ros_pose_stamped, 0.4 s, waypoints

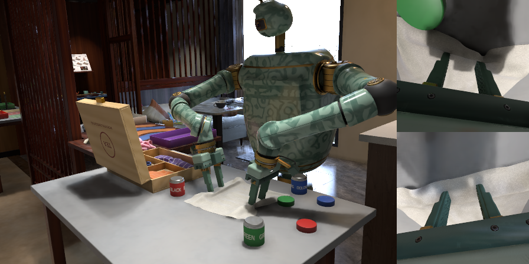R 472 30 22, -4 25 -97, -99 -13 1, 44. L 451 197 20, 4 -24 -97, 99 13 1, 43. Base. Camera 1170 835 437, -61 -77 -21, -78 63 -5
right_pose: {position: {x: 0.4724, y: 0.0299, z: 0.0215}, orientation: {x: -0.745, y: 0.654, z: 0.099, w: 0.082}}
right_gripper: {position: 0.0436}
left_pose: {position: {x: 0.4509, y: 0.1967, z: 0.0205}, orientation: {x: 0.655, y: 0.746, z: -0.077, w: 0.093}}
left_gripper: {position: 0.0427}
base: {forward: 0.0000, left: 0.0000, turn_left: 0.000}

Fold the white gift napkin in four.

right_pose: {position: {x: 0.4725, y: 0.0315, z: 0.0173}, orientation: {x: -0.745, y: 0.654, z: 0.099, w: 0.082}}
left_pose: {position: {x: 0.4511, y: 0.1959, z: 0.0158}, orientation: {x: 0.651, y: 0.749, z: -0.080, w: 0.093}}
base: {forward: 0.0003, left: 0.0003, turn_left: 0.000}
